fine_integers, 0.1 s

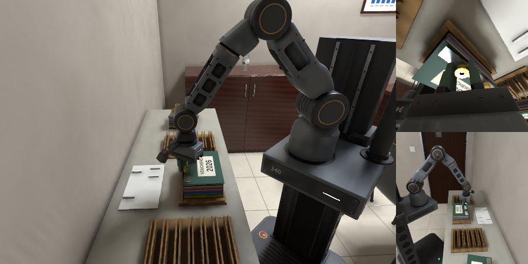R 378 -266 101, 0 0 -100, 25 -97 0, 27. Base. Camera 785 213 569, -61 -64 -46, -72 69 -1
37792,-26625,10128,31167,3936,-31,2695,0,0,0

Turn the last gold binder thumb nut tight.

37787,-26626,10249,31164,-3994,-31,1808,4,0,3
